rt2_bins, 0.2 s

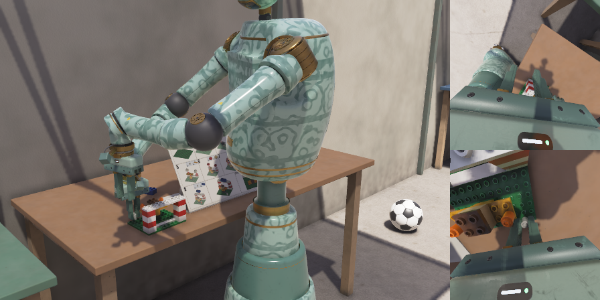R 457 -134 31, -1 1 -100, 87 49 0, 14. L 487 107 200, 0 1 -100, 67 -74 -1, 34. Base. Camera 523 1389 692, -24 -93 -28, -97 25 -1

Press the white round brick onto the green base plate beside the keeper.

0 128 128 127 128 128 128 236 128 128 128 128 128 128 176 128 128 128
